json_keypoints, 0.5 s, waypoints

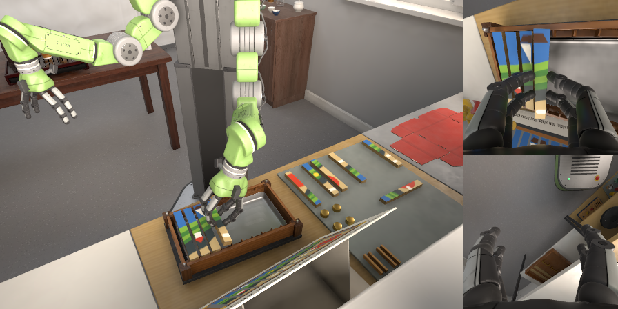R 349 -386 235, 0 0 -100, 0 100 0, 126, tips 18 -74 147, 18 74 147, -18 74 147, -18 -74 147. L 496 217 84, 21 -26 -94, -59 73 -34, 17, tips 19 17 146, 18 -17 146, -18 -16 146, -18 17 146. Base. Camera 1009 426 721, -75 -24 -61, -28 96 -3
{"right": {"points": [348.9, -386.3, 354.6, 348.7, -459.2, 234.5, 348.8, -313.1, 234.7], "thumb": [18.4, -73.8, 146.7], "index": [18.4, 73.7, 146.7], "middle": [-18.4, 73.7, 146.7], "ring": [-18.4, -73.6, 146.7]}, "left": {"points": [471.0, 248.7, 196.6, 485.4, 230.8, 77.4, 507.3, 203.5, 90.0], "thumb": [18.5, 16.5, 146.1], "index": [18.4, -16.7, 146.0], "middle": [-18.4, -16.4, 146.1], "ring": [-18.4, 16.8, 146.0]}, "base": [0.0, 0.0, 0.000]}

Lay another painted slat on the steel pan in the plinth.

{"right": {"points": [348.4, -385.6, 355.0, 348.4, -458.6, 234.9, 348.4, -312.5, 235.1]}, "left": {"points": [470.4, 248.3, 186.6, 485.5, 230.5, 67.5, 507.3, 203.8, 79.9], "thumb": [18.5, 17.6, 146.1], "index": [18.4, -17.7, 146.0], "middle": [-18.4, -17.5, 146.1], "ring": [-18.4, 17.9, 146.1]}, "base": [-0.2, 0.5, 0.000]}
